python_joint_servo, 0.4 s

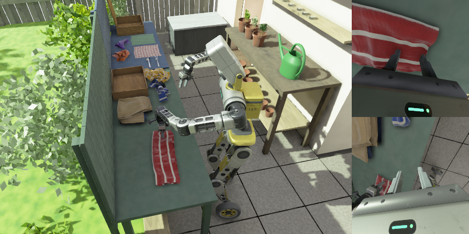R joints 59 87 -49 133 85 -87 95, 350 -330 1030, 26 0 -97, -74 -64 -20, 40. L joints 75 2 -97 60 81 -76 63, 494 -19 834, 0 0 -100, 6 -100 0, 52. Torso joints 441. Base. Camera 336 1245 2112, 4 -75 -66, -100 -2 -3
right.servo_j([1.028, 1.524, -0.864, 2.321, 1.476, -1.523, 1.657])
right.gripper.move(0.040)
left.servo_j([1.312, 0.032, -1.698, 1.039, 1.416, -1.327, 1.103])
left.gripper.move(0.052)
torso.move(0.441)
base.move(0.000, 0.000, 0.000)

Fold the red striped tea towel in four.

left.servo_j([1.308, 0.040, -1.700, 1.044, 1.413, -1.323, 1.101])
